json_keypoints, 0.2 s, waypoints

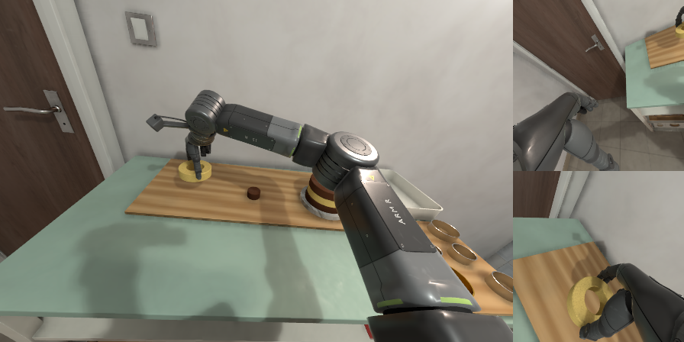R 677 -162 145, 0 0 -100, 100 -8 0, 87, tips 16 -3 125, 23 99 125, 6 99 125, -10 41 58, -22 41 53. L 375 352 376, 0 0 -100, -100 0 0, 96, tips 15 12 123, 21 -106 124, 4 -106 125, -13 -107 122, -28 -104 102. Base. Head -32 21. Camera 188 -48 444, 69 -50 -52, -52 -85 12
{"right": {"points": [676.7, -162.7, 265.4, 623.8, -158.1, 145.2, 730.7, -166.6, 145.7], "thumb": [15.6, -3.0, 124.5], "index": [23.2, 99.3, 125.2], "middle": [5.9, 99.2, 125.2], "ring": [-10.3, 40.8, 58.2], "little": [-21.7, 41.0, 52.8]}, "left": {"points": [374.7, 352.7, 496.1, 316.6, 352.2, 376.2, 432.6, 352.1, 376.1], "thumb": [15.0, 12.0, 123.1], "index": [21.1, -105.7, 124.2], "middle": [4.0, -106.2, 125.3], "ring": [-12.6, -106.9, 121.5], "little": [-28.2, -104.4, 102.2]}, "base": [0.0, 0.0, 0.000], "head": [-0.559, 0.362]}

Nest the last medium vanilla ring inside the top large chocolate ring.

{"right": {"points": [652.9, -211.0, 278.1, 607.0, -203.6, 158.2, 698.1, -218.5, 158.0], "thumb": [15.2, 3.5, 125.6], "index": [23.8, 95.5, 126.0], "middle": [6.3, 96.2, 125.7], "ring": [-10.2, 42.7, 57.3], "little": [-21.5, 41.0, 52.3]}, "left": {"points": [374.4, 352.6, 496.2, 316.5, 352.3, 376.2, 432.5, 352.2, 376.3]}, "base": [0.0, 0.2, 0.001]}
